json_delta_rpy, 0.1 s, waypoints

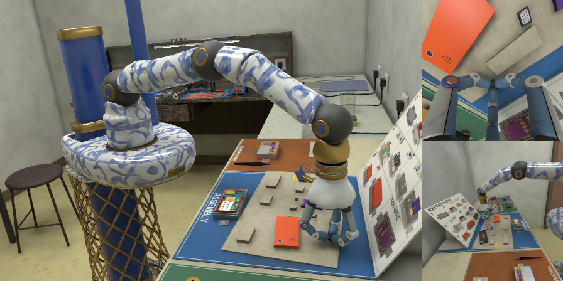R 688 87 12, 0 0 -100, 69 73 0, 10, tips 0 -12 132, 11 7 132, -11 6 132. Base. Camera 1035 -498 474, -73 61 -32, 66 74 -10

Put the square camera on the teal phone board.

{"arm": {"position": {"x": -63.3, "y": 4.0, "z": 35.1}, "rotation": {"roll": 0.0, "pitch": 0.0, "yaw": 0.5}, "grip": 0.00, "thumb": {"thumb_x": 0.0, "thumb_y": 2.9, "thumb_z": -1.8}, "index": {"index_x": -3.8, "index_y": -2.0, "index_z": -2.5}, "middle": {"middle_x": 3.8, "middle_y": -2.6, "middle_z": -2.9}}, "base": {"forward": 0.7, "left": -0.3, "turn_left": 0.0}}
